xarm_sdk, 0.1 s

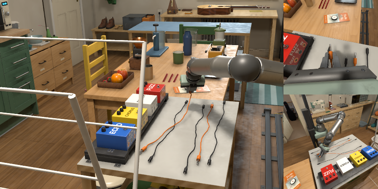R -142 -543 93, -63 -22 -74, -33 94 0, 13. Base. Camera 1487 -242 712, -88 -30 -36, -31 95 -4
arm.set_servo_cartesian([-141.6, -543.1, 92.7, -179.9, -42.2, -161.0])
arm.set_gripper_position(97)
base.move(0.0, 0.0, 0.0)

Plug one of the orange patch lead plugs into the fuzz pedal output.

arm.set_servo_cartesian([-134.6, -552.3, 93.4, -179.8, -42.2, -148.0])
arm.set_gripper_position(0)
base.move(0.0, 0.1, 0.0)
